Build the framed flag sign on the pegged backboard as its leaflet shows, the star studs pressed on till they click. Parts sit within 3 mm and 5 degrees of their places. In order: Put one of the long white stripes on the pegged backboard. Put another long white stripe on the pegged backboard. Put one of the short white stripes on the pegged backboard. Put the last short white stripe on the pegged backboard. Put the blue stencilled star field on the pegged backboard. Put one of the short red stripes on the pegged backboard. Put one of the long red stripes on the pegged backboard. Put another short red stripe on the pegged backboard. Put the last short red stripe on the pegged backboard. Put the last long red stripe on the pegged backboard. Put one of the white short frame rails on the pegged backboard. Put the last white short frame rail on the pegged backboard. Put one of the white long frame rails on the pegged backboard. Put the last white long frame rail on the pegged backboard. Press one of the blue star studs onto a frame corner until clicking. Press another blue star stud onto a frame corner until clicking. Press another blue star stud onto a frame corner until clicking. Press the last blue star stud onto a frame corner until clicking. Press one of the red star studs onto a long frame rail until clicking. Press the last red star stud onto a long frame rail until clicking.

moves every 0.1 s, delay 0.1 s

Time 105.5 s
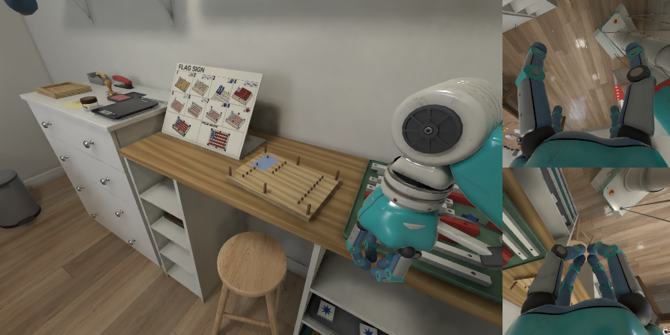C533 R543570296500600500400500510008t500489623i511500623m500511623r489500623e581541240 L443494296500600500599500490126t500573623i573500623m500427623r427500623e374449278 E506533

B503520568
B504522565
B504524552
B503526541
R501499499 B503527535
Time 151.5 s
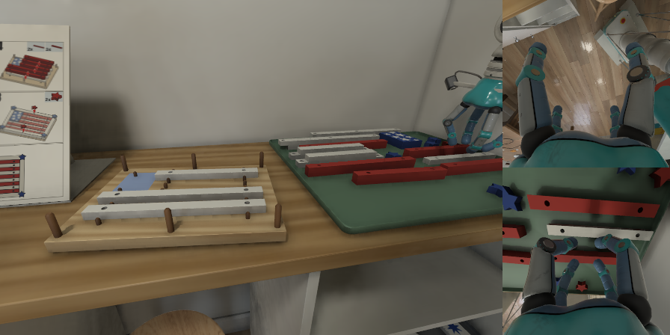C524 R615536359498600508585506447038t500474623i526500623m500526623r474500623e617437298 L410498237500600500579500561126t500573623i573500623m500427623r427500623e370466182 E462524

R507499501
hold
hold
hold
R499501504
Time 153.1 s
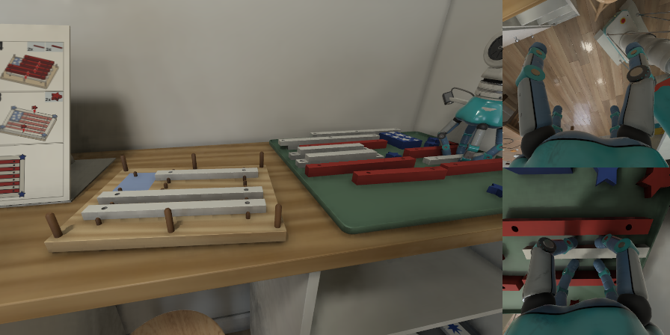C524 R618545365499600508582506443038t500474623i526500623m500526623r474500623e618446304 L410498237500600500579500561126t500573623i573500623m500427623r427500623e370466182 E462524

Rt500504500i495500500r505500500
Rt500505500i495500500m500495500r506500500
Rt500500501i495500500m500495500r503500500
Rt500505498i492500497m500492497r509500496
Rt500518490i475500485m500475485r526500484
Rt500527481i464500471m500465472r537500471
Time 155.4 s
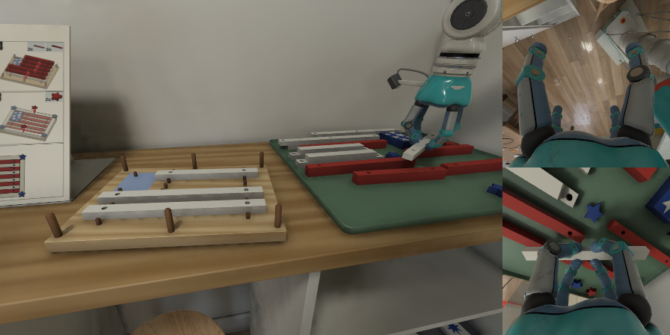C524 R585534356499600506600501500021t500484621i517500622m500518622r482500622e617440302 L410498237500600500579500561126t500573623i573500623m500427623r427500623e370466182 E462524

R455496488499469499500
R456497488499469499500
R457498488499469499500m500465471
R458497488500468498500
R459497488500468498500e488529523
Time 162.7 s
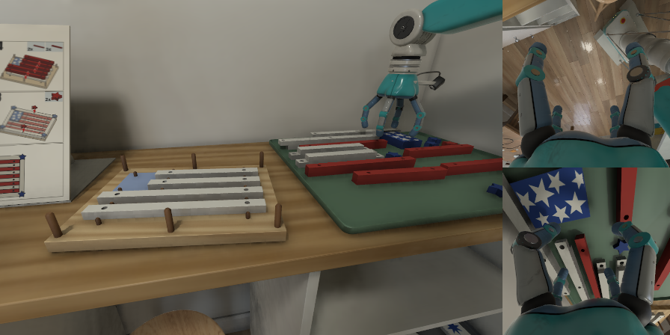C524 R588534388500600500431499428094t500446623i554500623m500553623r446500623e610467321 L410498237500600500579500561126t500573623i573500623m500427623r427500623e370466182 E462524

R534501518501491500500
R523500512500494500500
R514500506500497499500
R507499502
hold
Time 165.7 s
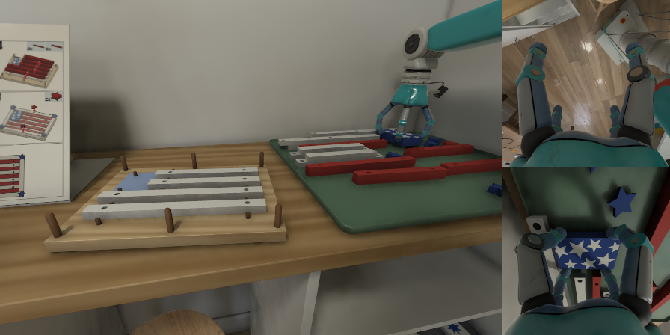C524 R601540398500600501443501418076t500455623i545500623m500545623r455500623e603476326 L410498237500600500579500561126t500573623i573500623m500427623r427500623e370466182 E462524

R482466491
R469472486
R458481482e507482493
R453490479499501501500
R451495478
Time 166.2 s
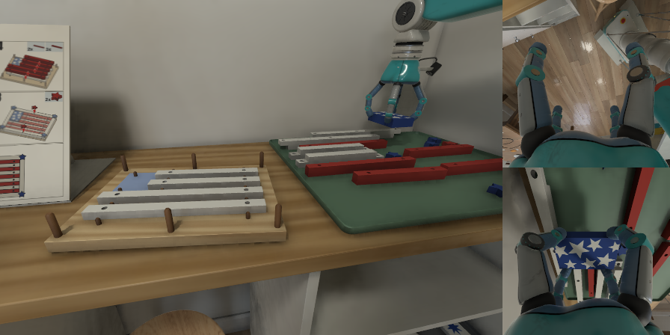C524 R586527391500600501443501418076t500455623i545500623m500545623r455500623e608466322 L410498237500600500579500561126t500573623i573500623m500427623r427500623e370466182 E462524

R450498478500501500500
R450498478500501500500
R451499478500501501500
R451499478500501501500
R451499478
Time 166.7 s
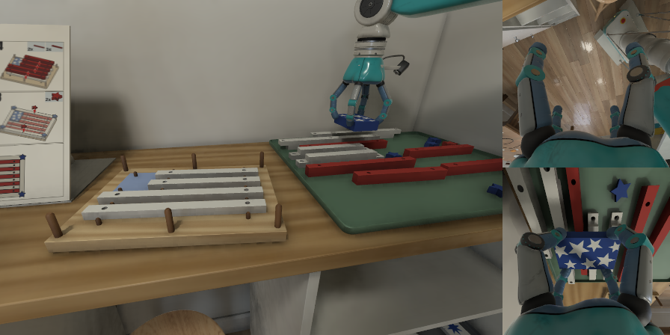C524 R558526379500600501441501419076t500455623i545500623m500545623r455500623e606466323 L410498237500600500579500561126t500573623i573500623m500427623r427500623e370466182 E462524

R450499478499501501500
R451499478e478510515
R451499478500501500500e474509515
R451499478500502500500
R450499478
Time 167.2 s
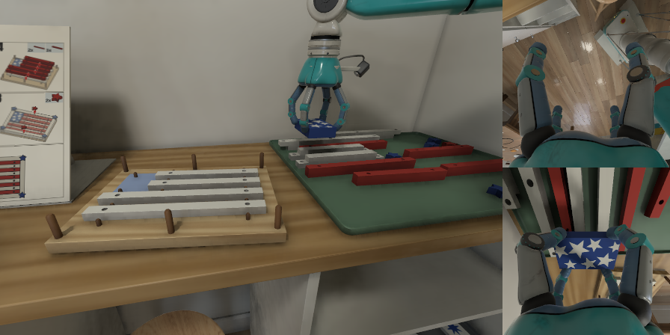C524 R531527367500600501440501420076t500455623i545500623m500545623r455500623e596472330 L410498237500600500579500561126t500573623i573500623m500427623r427500623e370466182 E462524

R451498478500501501500
R451498478500501500500
R451499477500501500500
R451499477500501500500
R451499478500501500500
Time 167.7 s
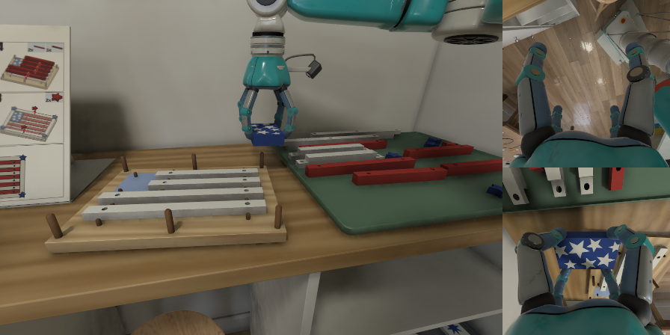C524 R504527356500600501438501422076t500455623i545500623m500545623r455500623e576478337 L410498237500600500579500561126t500573623i573500623m500427623r427500623e370466182 E462524

R451499478500501501500
R451498478500501501500
R451498478500501500500e453499498
R451499478500501500500e452498495
R451499478
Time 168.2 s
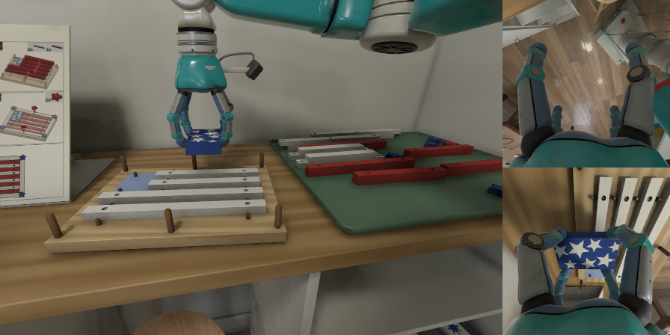C524 R477526344500600501436501423076t500455623i545500623m500545623r455500623e551481339 L410498237500600500579500561126t500573623i573500623m500427623r427500623e370466182 E462524

R453502478500501501500
R455505479
R463510482
R474514487501500500500
R486514493i462499488r539499487
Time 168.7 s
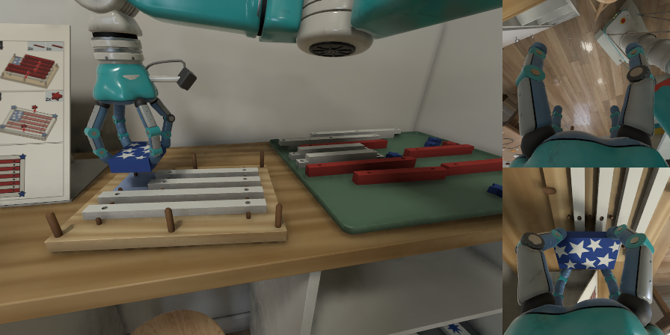C524 R452531333500600501435501424076t500455623i545500623m500545623r455500623e524483331 L410498237500600500579500561126t500573623i573500623m500427623r427500623e370466182 E462524

R495510497
R500505499
Ri462499488r539499487
Ri462499488r539499487
Ri462499488r539499487
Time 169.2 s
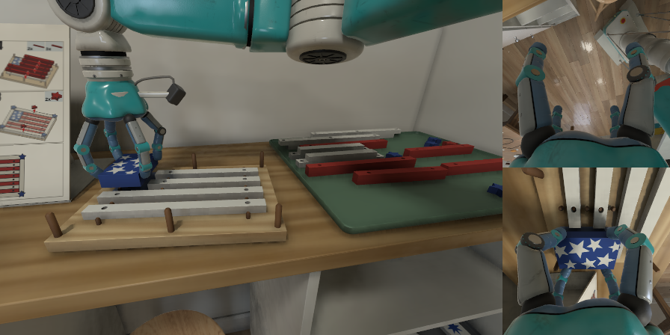C524 R450534333500600501435501424076t500455623i545500623m500545623r455500623e523484330 L410498237500600500579500561126t500573623i573500623m500427623r427500623e370466182 E462524

Ri462499488r539499487
R501499500500501500500i462499488r539499487
R501500500500502500500i462499488r539499487
R501501500i462499488r539499487
R501502499i462499488r539499487
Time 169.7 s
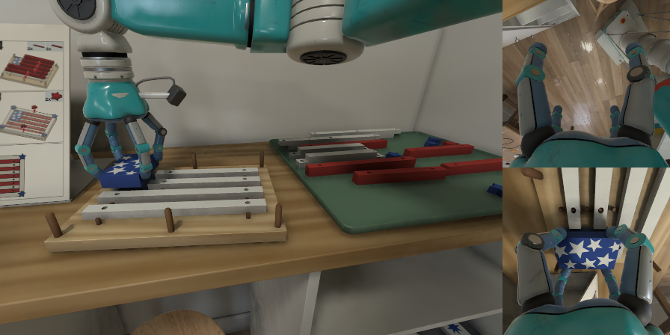C524 R450535333500600501434501425076t500455623i545500623m500545623r455500623e523485330 L410498237500600500579500561126t500573623i573500623m500427623r427500623e370466182 E462524

R501503499i462499488r539499487
R500503499i462499488r539499487
R500503499i462499488r539499487
R501503499i462499488r539499487
R501503499i461498488r538499487
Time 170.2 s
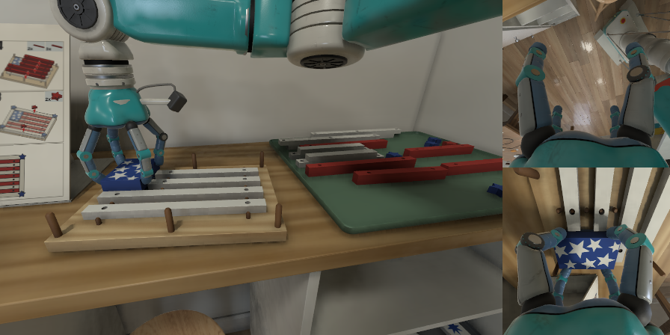C524 R450537333500600501434501425076t500455623i545500623m500545623r455500623e523486330 L410498237500600500579500561126t500573623i573500623m500427623r427500623e370466182 E462524

R500503500i462498488r539498487
Ri462498488r539498487
Ri461498488r538498487
Ri462498488r538498487
Ri462498488r539498487
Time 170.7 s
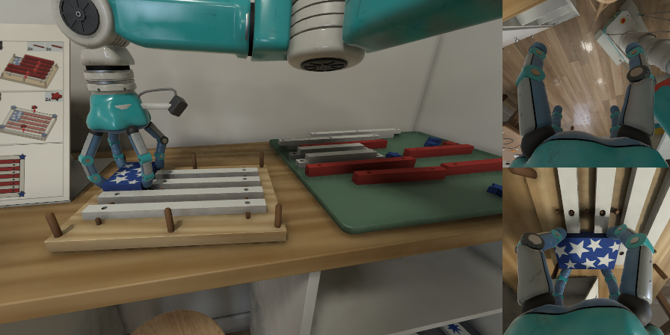C524 R450538333500600501434501425076t500455623i545500623m500545623r455500623e523487329 L410498237500600500579500561126t500573623i573500623m500427623r427500623e370466182 E462524

R501499499t500519496i470499493m500470492r530499492
Rt500507499i489500499m500489499r511500499
Rt500499500i501500500m500501500r499500500
Rt500498500i502500500m500502500r498500500
Rt500497500i503500500m500503500r497500500
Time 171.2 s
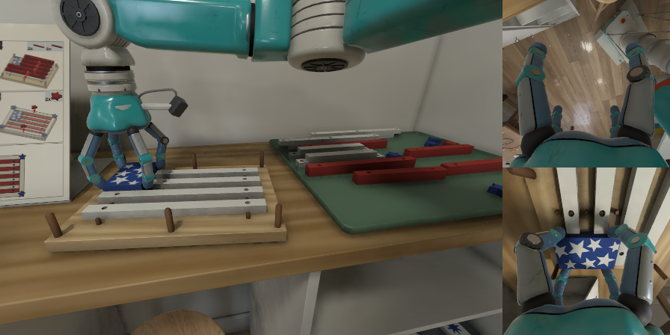C524 R451539333500600501434501425080t500453623i548500623m500547623r453500623e523487330 L410498237500600500579500561126t500573623i573500623m500427623r427500623e370466182 E462524

Rt500497500i503500500m500503500r497500500
Rt500495500i505500500m500506500r495500500
Rt500495500i505500500r495500500
Rt500497500i502500500m500503500r497500500
hold
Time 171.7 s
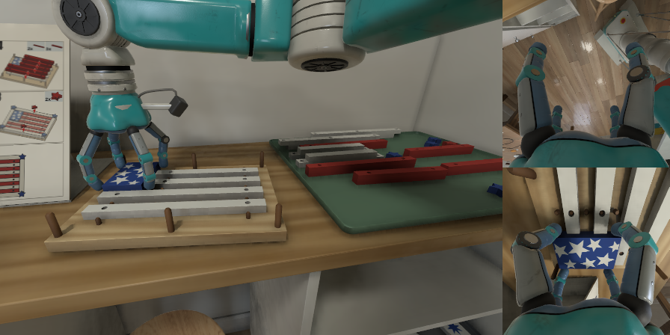C524 R451539333500600501434501425093t500447623i553500623m500553623r447500623e523487330 L410498237500600500579500561126t500573623i573500623m500427623r427500623e370466182 E462524

R500497500t500501500r501500500
R501490500
R504482499500501500500
R516481501500504500500
R529485503500507500500t500504501i496500500m500496500r504500500
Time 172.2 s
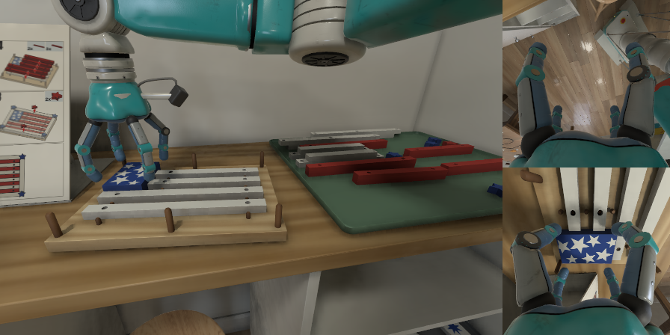C524 R452534333500600501433501426092t500448623i553500623m500553623r447500623e524485330 L410498237500600500579500561126t500573623i573500623m500427623r427500623e370466182 E462524

R542490505499511500500t500512501i488500500m500488500r512500500
R551493506499514499500i488500500m500488500r512500500
R554496507499517499500t500508500i488500500m500488500r512500500
R554497507498519500500t500505500i488500500m500488500r512500500e553498509
R554497507498520500500t500511500i488500500m500488500r512500500
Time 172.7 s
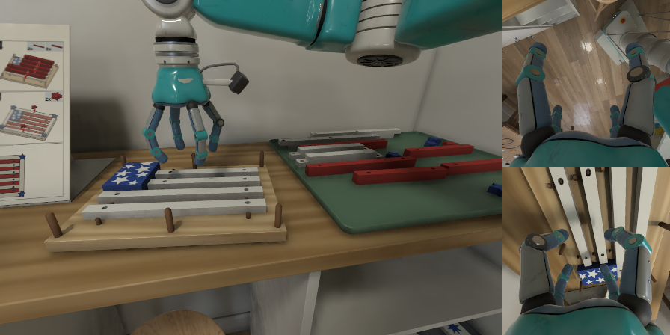C524 R477530336500600500416500445068t500459623i540500623m500540623r460500623e546485337 L410498237500600500579500561126t500573623i573500623m500427623r427500623e370466182 E462524

R554498506498520499500t500512500i488500500m500488500r512500500
R553498506498521499500t500512500i495500500m500495500r505500500
R553497507498522499500i495500500m500495500r505500500
R554498507498523499500t500504498i494500498m500494498r506500498
R554498507498523499500t500510496i483500495m500483495r516500495
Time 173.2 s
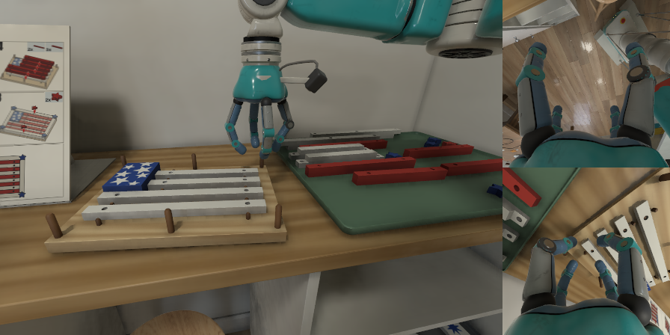C524 R506530340501600497402500483042t500474624i529500623m500529623r472500623e575483337 L410498237500600500579500561126t500573623i573500623m500427623r427500623e370466182 E462524

R554497507499523498500t500501500i498500500m500498500r501500500
R554497507499523498500t500498501
R554498507498522499500
R554498507498521499500
R554497507499520498500
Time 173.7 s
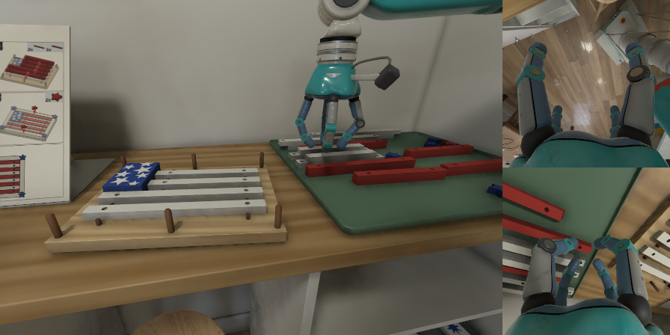C524 R539529344501600493405503530037t500474623i525500623m500525623r475500623e606469323 L410498237500600500579500561126t500573623i573500623m500427623r427500623e370466182 E462524

R553497507499519498500
R553500507499517499500
R551503507500515499500
R543506506500511498500
R533509505499508499500
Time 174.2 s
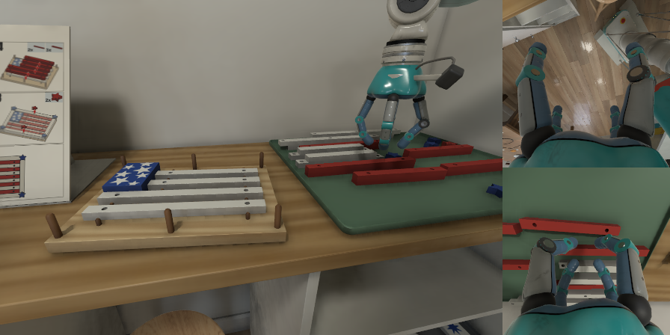C524 R564530347501600492417506555038t500474623i525500623m500525623r474500623e616452311 L410498237500600500579500561126t500573623i573500623m500427623r427500623e370466182 E462524

R520511503499505499500
R509509501500503499500
R503505499
hold
hold
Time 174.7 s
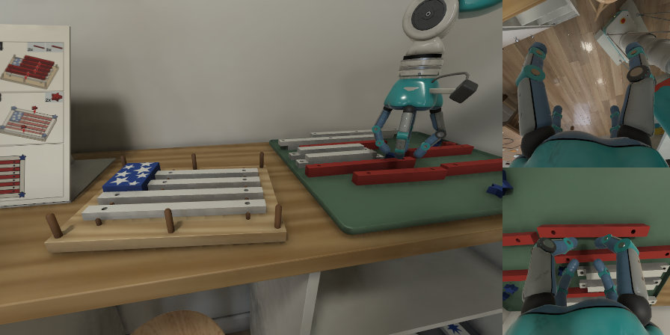C524 R571535348502600491421507561038t500474623i525500623m500525623r474500623e617448308 L410498237500600500579500561126t500573623i573500623m500427623r427500623e370466182 E462524

hold
R500501495
R499503490
R500506487501500501500
R500509486
R500512490
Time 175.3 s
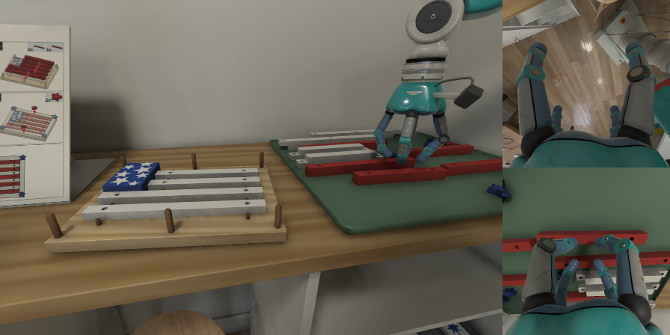C524 R571537344501600492421506561038t500474623i525500623m500525623r474500623e617447307 L410498237500600500579500561126t500573623i573500623m500427623r427500623e370466182 E462524

R500512496
R500509499
R501505500
hold
hold
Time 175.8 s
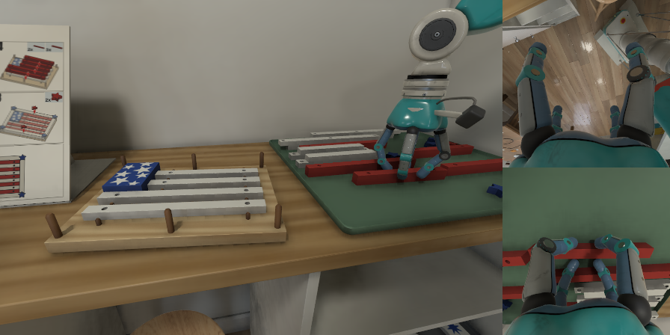C524 R571542342501600492421506561038t500474623i525500623m500525623r474500623e617449308 L410498237500600500579500561126t500573623i573500623m500427623r427500623e370466182 E462524

Rt500504500i496500500m500496500r503500500
Rt500509500r509500500
Rt500504500i495500500m500495500r504500500
Rt500505500i495500500m500495500r505500500
Rt500499500i495500500m500495500r499500500
Rt500501500i499500500m500499500r502500500
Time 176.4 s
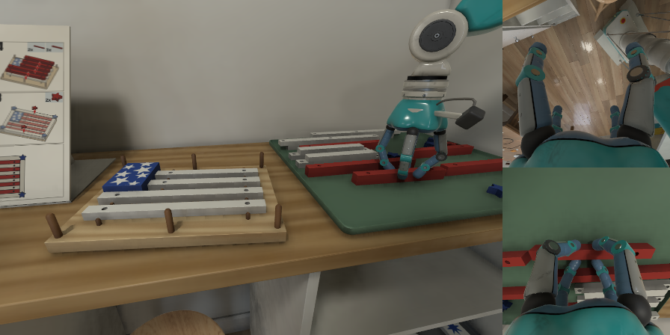C524 R571543342501600492421506561027t500480623i520500623m500520623r479500623e617449308 L410498237500600500579500561126t500573623i573500623m500427623r427500623e370466182 E462524

Rt500513493i482500490m500482490r520500490
Rt500524485i468500477m500468477r534500477
Rt500527482i463500471m500463471r537500472
R500499499t500525484i466500474m500465473r535500473
Rt500525484i465500473m500464472r536500472
Rm500464471
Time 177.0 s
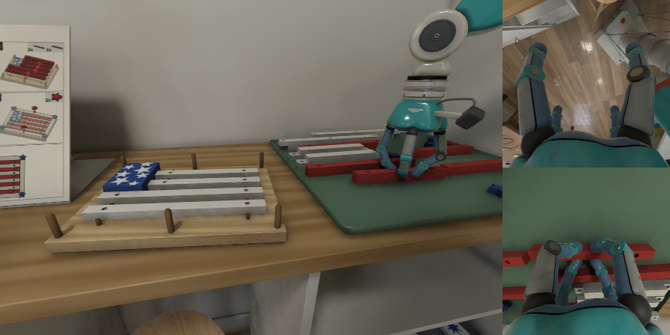C524 R571543342501600492421506561021t500484621i518500622m500518622r482500622e617449308 L410498237500600500579500561126t500573623i573500623m500427623r427500623e370466182 E462524

hold
R500497500
R500489500
R498480500
R488479499
R475482499
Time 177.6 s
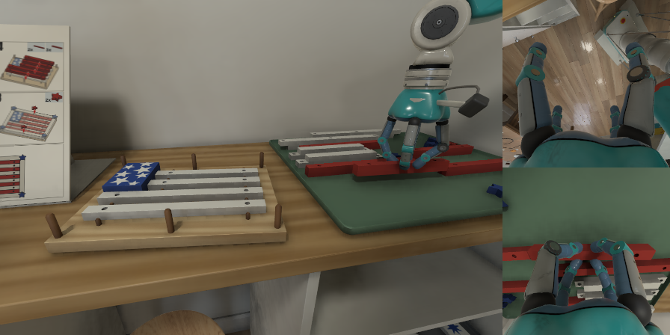C524 R570537342501600492421506561021t500484621i518500622m500518622r482500622e617447307 L410498237500600500579500561126t500573623i573500623m500427623r427500623e370466182 E462524

R461488500500501500500
R450493500501501500500
R445496500501501500500e481546533
R444497500501501501500
R444498499502501501500t500524484i466501474m500465472r535501472
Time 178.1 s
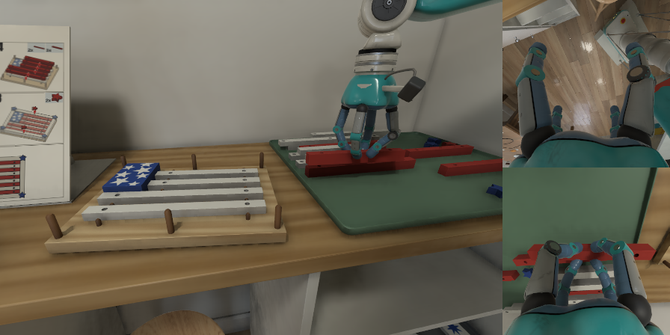C524 R545533343501600493422505562021t500484621i518500622m500518622r482500622e612463318 L410498237500600500579500561126t500573623i573500623m500427623r427500623e370466182 E462524

R445499499502502500500
R445498500
R444498499501501500500
R445498499502501501500i465501474r536501472
R445498499502501501500i466501473r536501471
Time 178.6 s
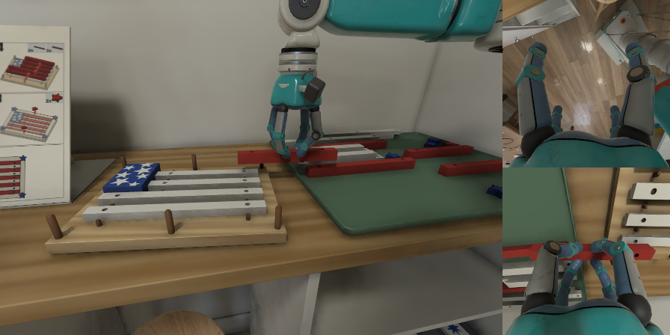C524 R512533343501600496423503564021t500484621i517500622m500518622r482500622e583483335 L410498237500600500579500561126t500573623i573500623m500427623r427500623e370466182 E462524

R446498500502501500500i466501473m501464471r536501471
R447498500501501500500i466501474m501464471r536501471
R454498499501501501500i466501474m501464471r536501471
R463498499i466501474m501464471r536501471
R477499499i466502474m501464471r536501471
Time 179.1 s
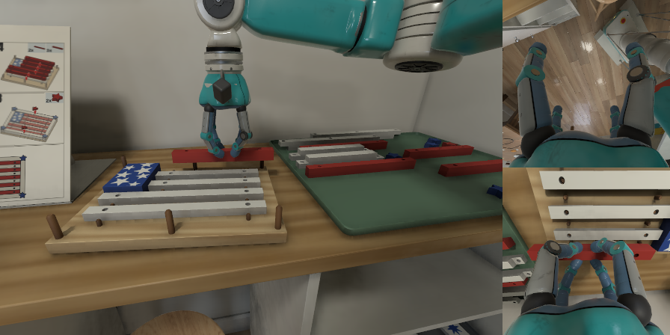C524 R487533344501600498424502565021t500484621i517500622m500518622r482500622e561487338 L410498237500600500579500561126t500573623i573500623m500427623r427500623e370466182 E462524

R488500500i466502474m501464471r536502471
R495500500i466502474m501464471r536502471
Ri466502474m501464471r536502471
Ri466502474m501464471r536502471
Ri466502474m501464471r536502471
Ri466502474m501464471r536502471
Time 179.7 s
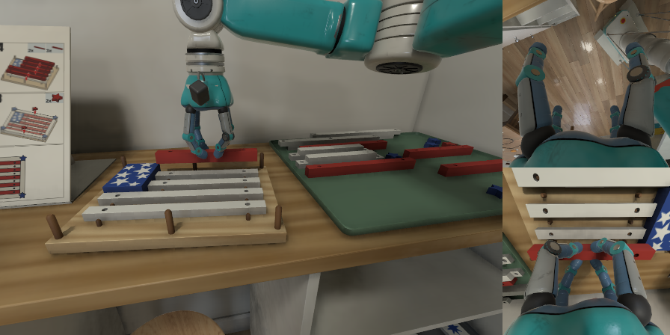C524 R482533344500600499424501565021t500484621i517500622m500518622r482500622e554488338 L410498237500600500579500561126t500573623i573500623m500427623r427500623e370466182 E462524

R501499500501501500500i466502474m501464471r536502471
R501500500501501499500i466502474m501464471r536502471
R501501500i466502474m501464471r536502471
R501502500i466502474m501464471r536502471
R501504499t500523485i466502475m501464471r536502471
R500504499i466502475m501464471r536502471
